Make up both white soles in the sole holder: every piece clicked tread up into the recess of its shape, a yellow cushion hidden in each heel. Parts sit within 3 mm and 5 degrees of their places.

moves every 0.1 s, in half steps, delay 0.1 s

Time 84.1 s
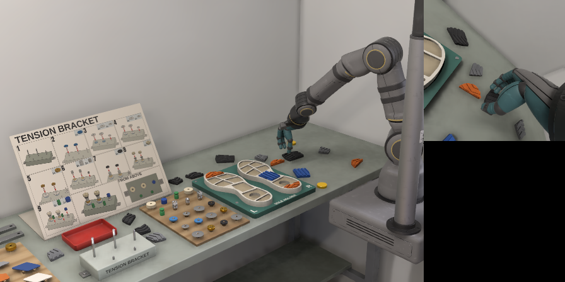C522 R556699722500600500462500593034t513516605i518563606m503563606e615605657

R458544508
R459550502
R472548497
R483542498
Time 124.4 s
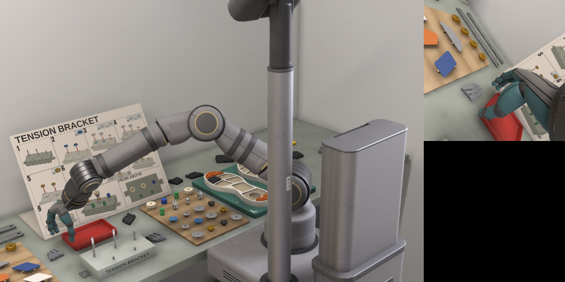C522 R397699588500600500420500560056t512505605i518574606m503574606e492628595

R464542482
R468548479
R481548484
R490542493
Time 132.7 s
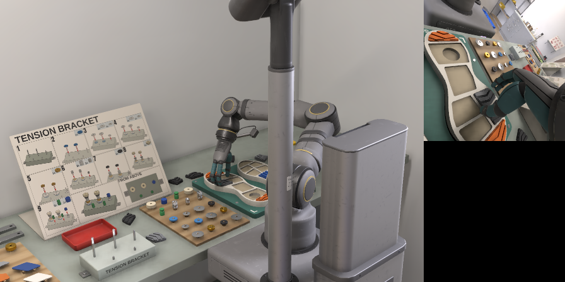C522 R502700669502600506451506413046t512510604i518569605m503569605e572645642

R523490539
R524506537
R516518526
R509528513
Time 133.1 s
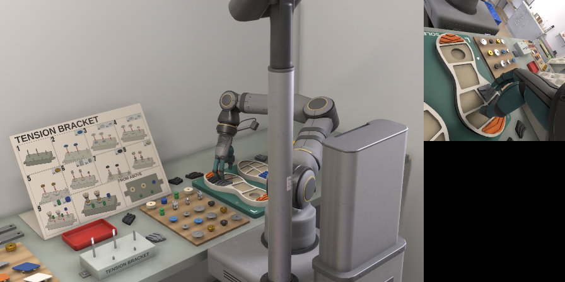C522 R505697674507599512452514414046t512510604i518569605m504569605e571642642

R503532504
R501528503
R499524502
R501522503i500502501m500501501
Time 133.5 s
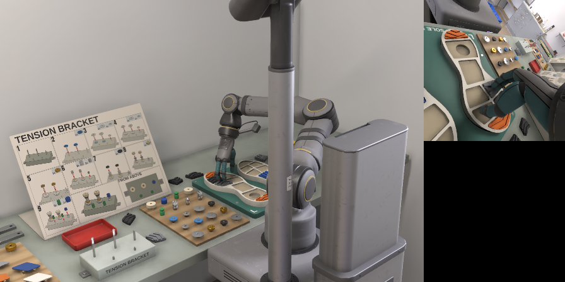C522 R506700675507599512452513413045t512510604i518567605m503568604e571644642

Rm500502501
R502510505i500504501
R502496505m500504502
R502490505i501505501e504498497
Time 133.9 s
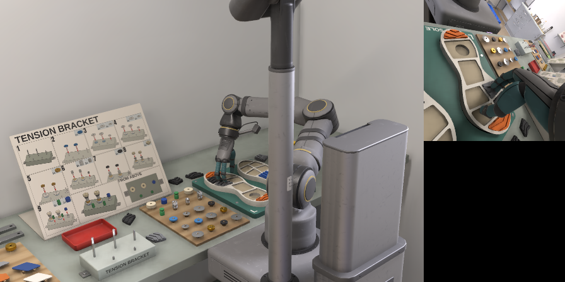C522 R506700674506599511452512413044t512510604i517566605m503567604e571644643

R501490503
Rm500502501
Ri500499500m500500499
Rm500499499
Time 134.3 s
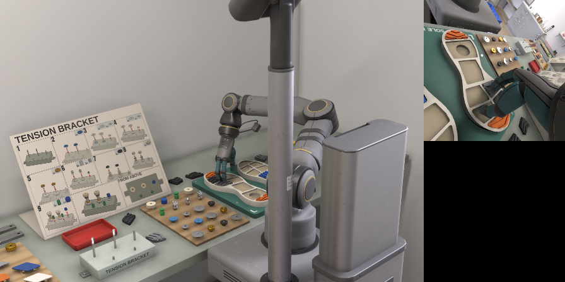C522 R506699675507599512452514414048t512510604i518571606m503571606e571644642

hold
R496498498t500496500i500502500m500502500
R484488492t500493500i500505500m500506500
R466478483499502502500
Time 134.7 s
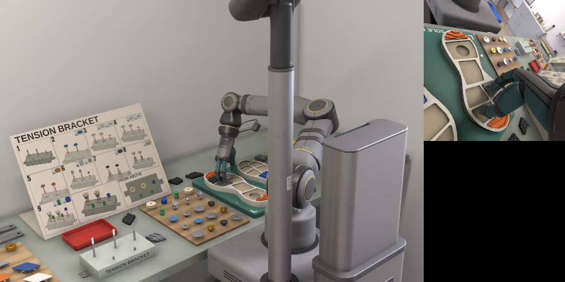C522 R506699675507599512452514414050t512508604i518571606m504571605e571644642

R434470467496506503500
R405472452496508504500m500501500
R378476436494510504500
R360482427494510504500e431492521
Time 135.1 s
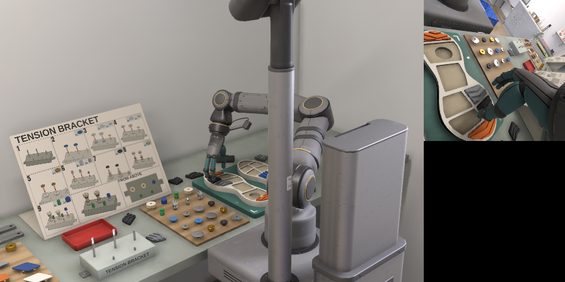C522 R496695670506599511449512415059t512503604i518575606m503576605e568642643

R352488421493512505500e421496523
R348492419493512505500e413502521
R346498418493512505500
R346500418493512505500
